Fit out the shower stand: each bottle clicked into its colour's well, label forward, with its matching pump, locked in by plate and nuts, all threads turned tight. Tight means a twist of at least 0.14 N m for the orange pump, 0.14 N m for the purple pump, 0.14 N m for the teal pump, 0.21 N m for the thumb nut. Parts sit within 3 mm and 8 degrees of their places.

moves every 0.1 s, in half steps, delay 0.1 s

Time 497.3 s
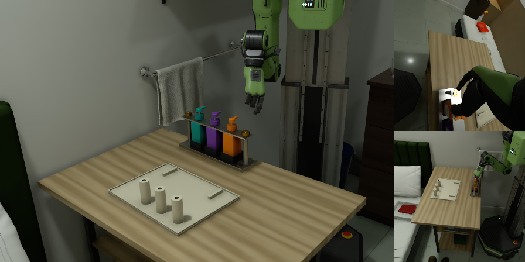C523 R544635603486592536501536407023t516521624i521573625m507543566r490541558e568621664

done
